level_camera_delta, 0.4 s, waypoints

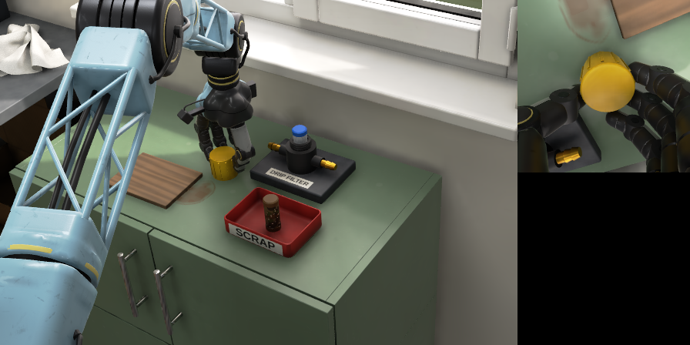R -147 977 1365, -3 100 4, -52 -6 86, 35, tips 0 -28 175, 30 33 179, 0 30 178, -30 14 174. Camera 1815, -6 60 80, 100 9 0

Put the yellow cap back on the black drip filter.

R516393499500453501485t500524491i500479494m500483495r500500500
